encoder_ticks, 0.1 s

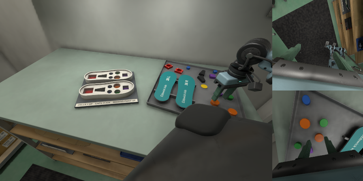R joints 125 126 -90 127 -89 95 -149, 204 -562 50, 0 1 -100, 50 87 1, 45. L joints 38 121 14 99 125 -106 16, 359 480 320, 0 0 -100, 0 -100 0, 110. Torso joints 376. Base. Head -41 44. Camera 187 -55 423, 54 -48 -69, -66 -75 0
3469,3483,1019,3490,1031,3135,351,45,2479,3423,2212,3171,3473,842,2225,110,376,0,0,2048,1576,2545

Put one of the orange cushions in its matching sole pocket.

3478,3481,1005,3492,1023,3131,354,45,2480,3425,2214,3169,3475,841,2224,110,375,0,0,2048,1577,2545
